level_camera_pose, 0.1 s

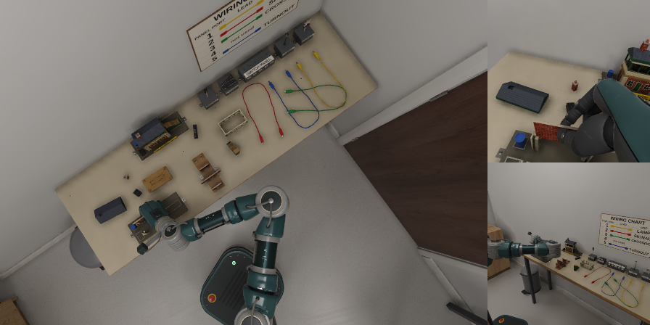R -361 1178 -72, -46 87 -16, -47 -8 88, 0, tips 15 39 124, 16 53 126, 6 45 63, -10 43 56, -22 42 51. Base. Camera 1277, 0 99 10, 100 0 0
R410795232454587484453492588000t500500500i500500500m500500500r500500500l500500500 B500500500

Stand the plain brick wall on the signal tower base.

R410796232451585481453492588000t502509497i501490496l501500500
